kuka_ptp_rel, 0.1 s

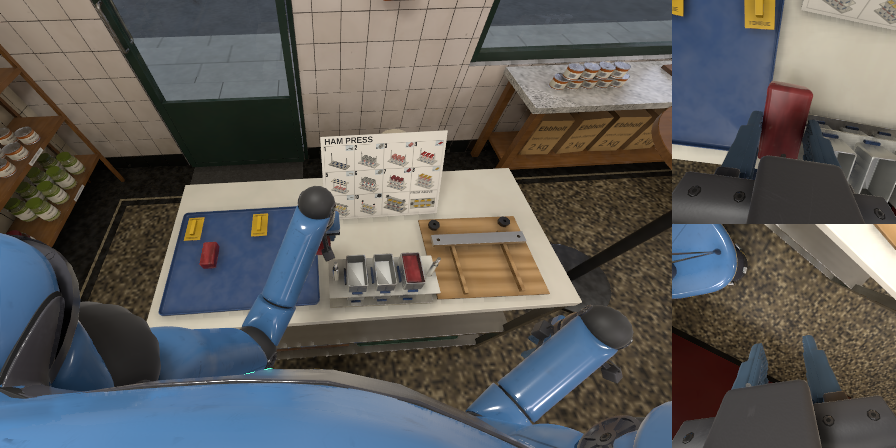R joints 44 -3 113 0 -110 -105, 316 -444 982, 0 0 -100, 87 -49 0, 40. L joints -15 7 114 -6 -109 27, 493 129 1054, 23 4 -97, 25 -97 2, 45. Torso joints 831. Base. Camera 100 13 1744, 54 10 -84, 19 -98 0

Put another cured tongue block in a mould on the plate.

L: PTP_REL {A1 -3.12, A2 1.31, A3 -0.93, A4 -0.41, A5 -0.53, A6 2.75}
L: GRIP(34.3)
